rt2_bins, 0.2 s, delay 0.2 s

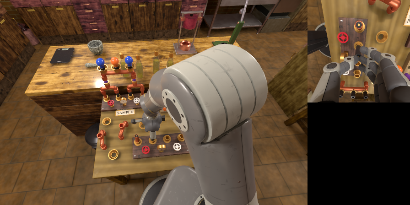R 267 374 174, -1 -1 -100, 79 61 -2, 0, tips 0 -11 174, 30 11 177, 0 11 176, -30 11 177. Base. Head 32 55. Camera 0 195 922, 48 30 -82, 53 -85 0

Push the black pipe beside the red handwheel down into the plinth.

0 127 128 122 128 128 128 246 128 130 127 128 127 128 128 129 129 128 127 128 128 128 128 128 128
